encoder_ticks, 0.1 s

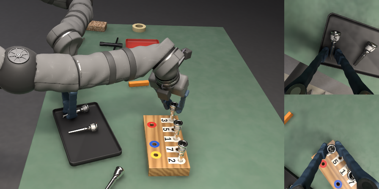R joints 75 0 -73 38 107 -76 -19, 719 82 89, 16 47 -87, 95 -31 0, 21. L joints 63 30 -85 117 102 -113 160, 396 70 20, 0 0 -100, 62 -78 0, 18. Camera 720 -810 708, -9 83 -55, 99 15 6
2898,2045,1220,2480,3268,1185,1834,21,2763,2393,1085,3378,3212,760,3874,18

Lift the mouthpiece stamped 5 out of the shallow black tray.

2896,2044,1220,2477,3265,1188,1831,0,2759,2393,1084,3375,3206,763,3870,18
